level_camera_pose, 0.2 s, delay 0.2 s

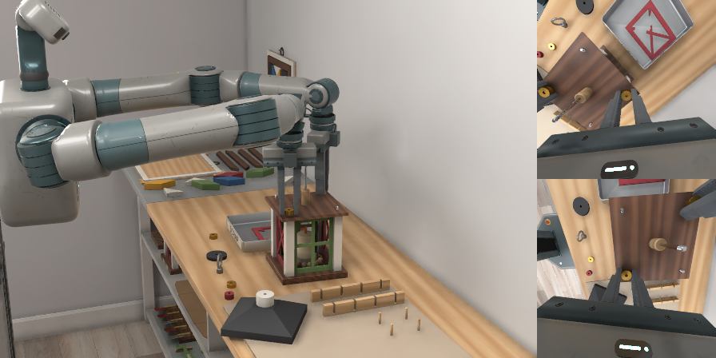R 47 721 1944, 0 100 0, 100 0 5, 23. L 138 720 2099, 1 100 0, 33 0 94, 22. Base. Camera 918, 0 31 95, 100 1 0
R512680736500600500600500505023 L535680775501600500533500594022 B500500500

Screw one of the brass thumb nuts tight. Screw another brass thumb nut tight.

R512680736500600499599500511033 L534680775501600501527499596037
